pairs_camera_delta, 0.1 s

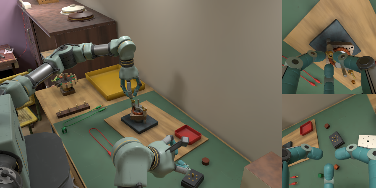R 104 194 801, 54 21 82, -3 97 -23, 24, tips 0 -20 133, 17 10 132, -17 10 132. L -46 3 1304, 10 90 43, 89 -28 37, 17, tips 0 17 147, 14 -8 147, -15 -8 147. Base. Camera 804, -4 -86 -51

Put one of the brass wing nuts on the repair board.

R: position x=+0 y=+0 z=+0 rotation rx=+0.1 ry=+0.0 rz=-0.1 grip=+1 thumb thumb_x=+0 thumb_y=+0 thumb_z=+0 index index_x=+0 index_y=+0 index_z=+0 middle middle_x=+0 middle_y=+0 middle_z=+0 | L: position x=-1 y=+0 z=+0 rotation rx=+4.6 ry=+33.3 rz=+17.5 index index_x=+0 index_y=+0 index_z=+0 middle middle_x=+0 middle_y=+1 middle_z=+0 | base forward=+0 left=+0 turn_left=+0.0
